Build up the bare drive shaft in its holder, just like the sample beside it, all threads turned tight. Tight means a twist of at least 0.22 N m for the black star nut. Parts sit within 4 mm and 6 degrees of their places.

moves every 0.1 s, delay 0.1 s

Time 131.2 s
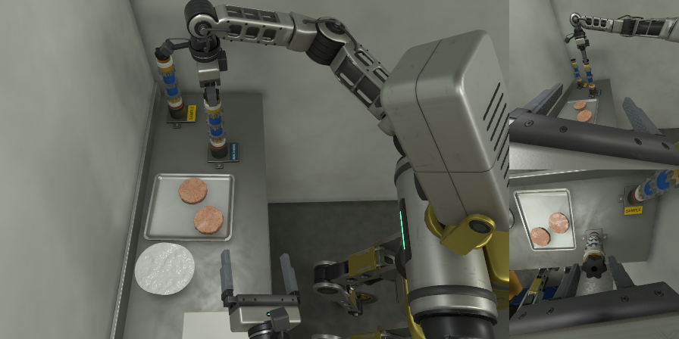C557 R470670417500600500473500596052e538637427 L497666312486507599590542509110e544709220

R500501500500450500500
R500500500500449500500e499497499
R500500500500449500500
R499499499500450500500
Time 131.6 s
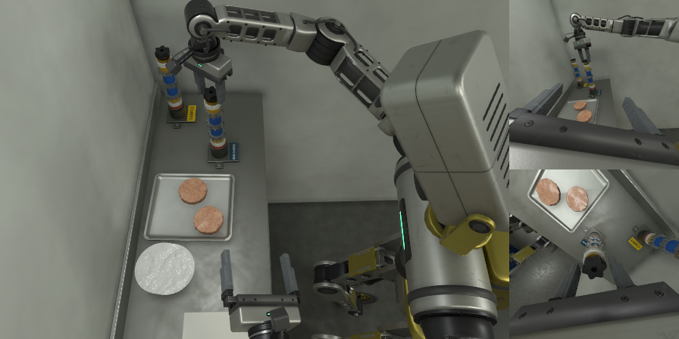C557 R470670417500600500414500551052e538637427 L497666312486507599590542509110e544710220

R500500500500461500500
R500500500500481500500
hold
hold
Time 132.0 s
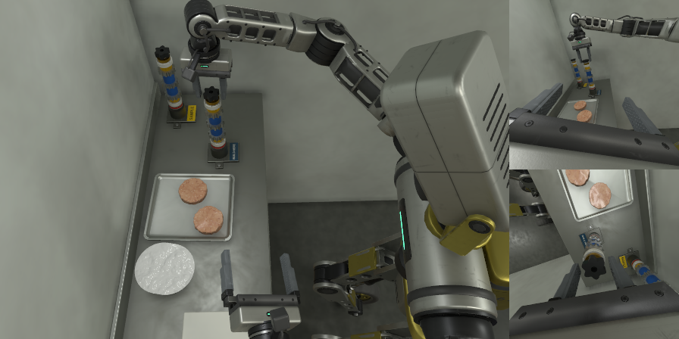C557 R470670417500600500400500508052e538637427 L497666312486507599590542509110e544710220

hold
R500501500500500500460
R500500500500500500460
R500500501500500500460
hold
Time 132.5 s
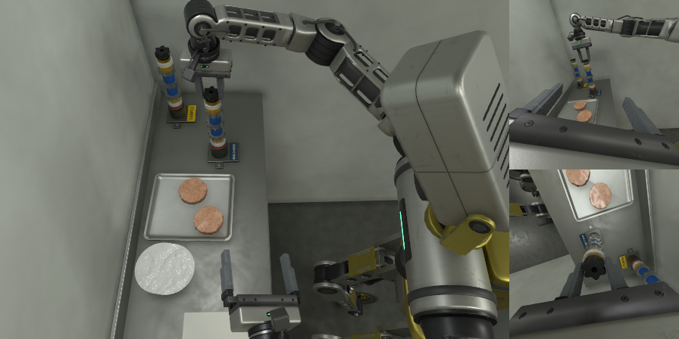C557 R470670417500600500400500508039e538637427 L497666312486507599590542509110e544710220

R500500500500513500500
R500500500500535500500
R500500500500549500500
R500500500500554500500
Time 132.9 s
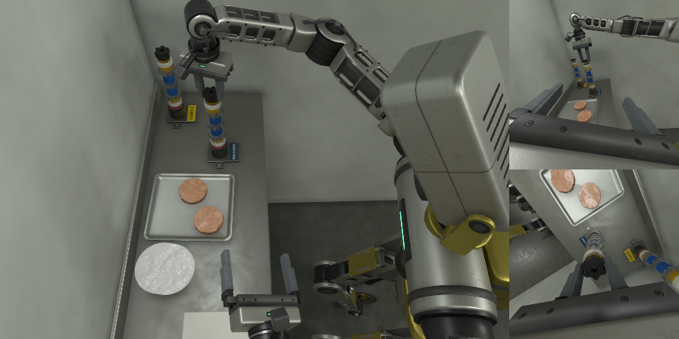C557 R470670417500600500409500541039e538637427 L497666312486507599590542509110e544710220

R500500500500555500500
R500500500500555500500
R500500500500555500500e501496500
R501500500500554500500
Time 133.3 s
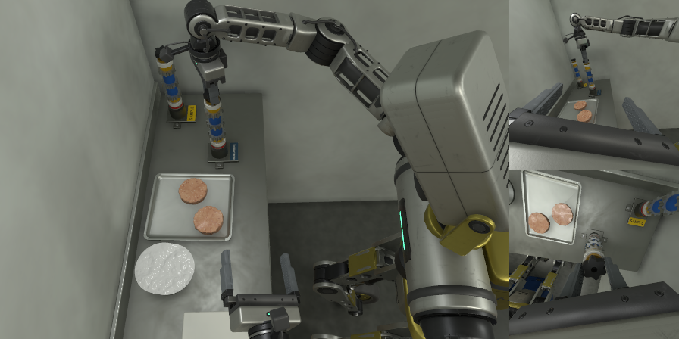C557 R470670417500600500459500591039e538637427 L497666312486507599590542509110e544710220

R501500500500554500500
R500500500500555499500
R500500500500555499500
R501500499500555500500
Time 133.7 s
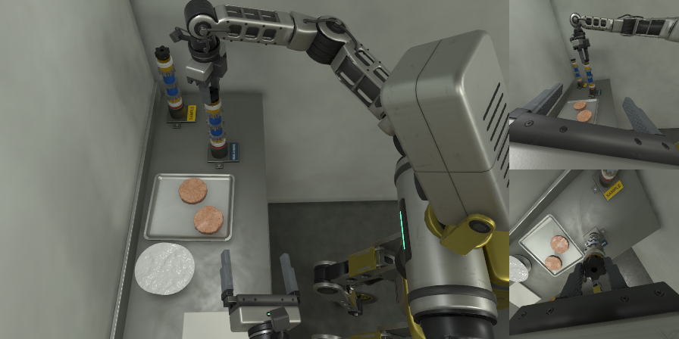C557 R470670417500600500539500592039e538636427 L497666312486507599590542509110e544710220

R501500499500555500500
R500500500499555500500
R500500500499555500500e500496499
R500500499499555500500
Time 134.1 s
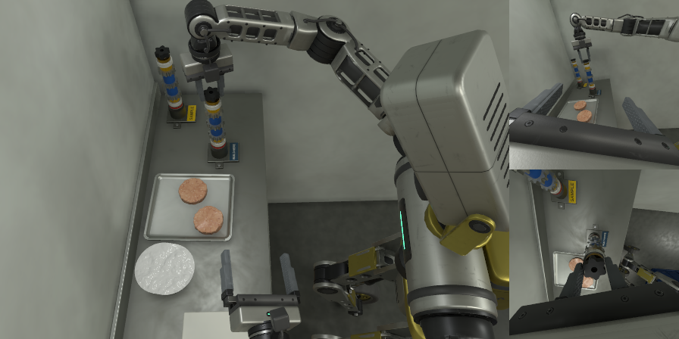C557 R470670417500600500597500524039e539636427 L497666312486507599590542509110e544710220

R500500499500555500500
R499500499499555500500
R499500499499555500500
R499500499500555500500
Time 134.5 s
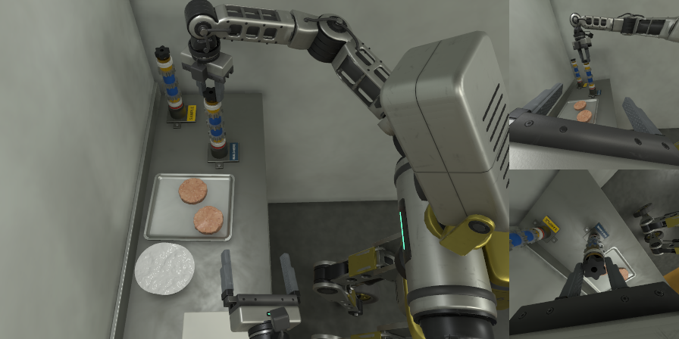C557 R470670417500600500584500446039e539635427 L497666312487507599590542509110e544710220

R500500501500544500500
R501500501500524500500
hold
hold
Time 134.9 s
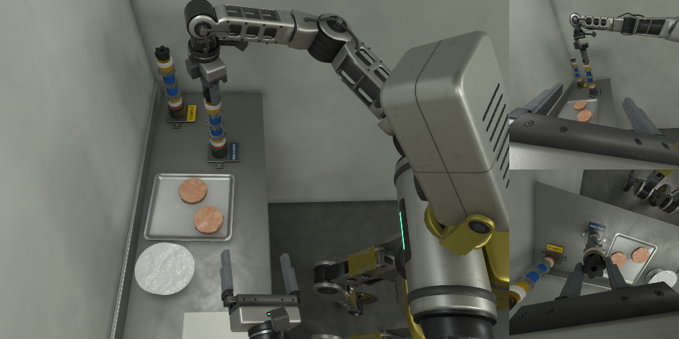C557 R470670417500600500549500413039e539635427 L497666312486507599590542509110e544710220

R500500500500502500531
hold
hold
hold
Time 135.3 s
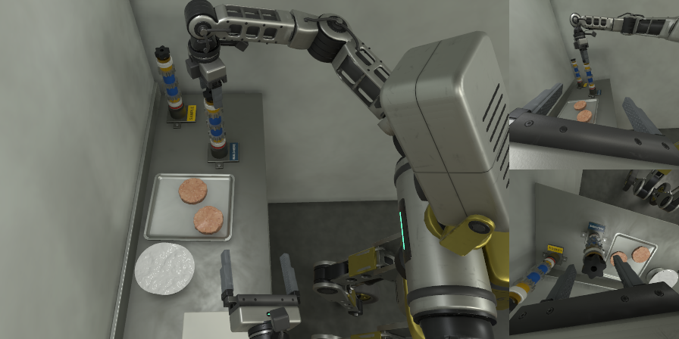C557 R470670417500600500548500412070e539635427 L497666312486507599590542509110e544710220

R501498500500500500500
R503485499
R507473497e503481496
R517472493e514478502
